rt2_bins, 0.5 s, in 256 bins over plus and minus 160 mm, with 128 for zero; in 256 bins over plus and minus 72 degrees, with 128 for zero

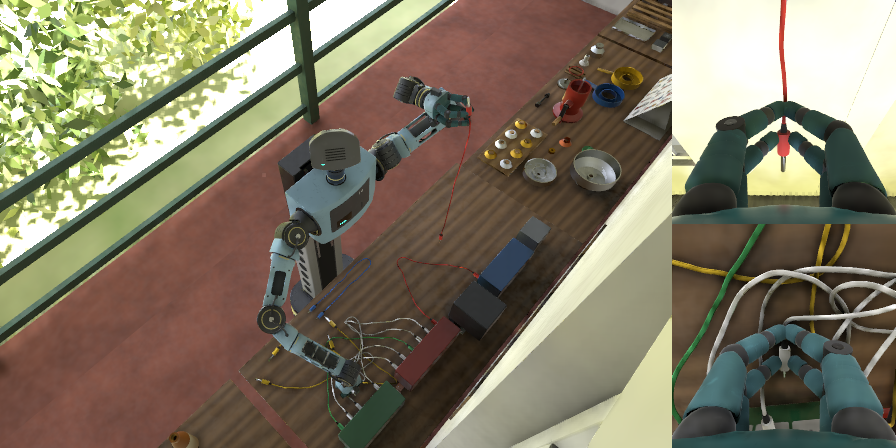R 464 -390 816, -5 1 -100, 13 99 0, 0, tips 19 -4 131, 19 7 132, -19 11 131, -19 -10 131. L 329 267 1591, 99 0 16, 0 100 0, 0, tips 19 5 129, 19 -5 131, -19 -12 131, -19 12 131. Base. Camera 780 -662 2594, -40 35 -85, 71 70 -5

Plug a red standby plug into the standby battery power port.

0 128 128 164 128 128 128 255 128 128 128 128 128 128 128 128 128 128 128 128 128 128 128 128 128 128 255 128 128 128 128 128 128 128 128 128 128 128 128 128 128 128
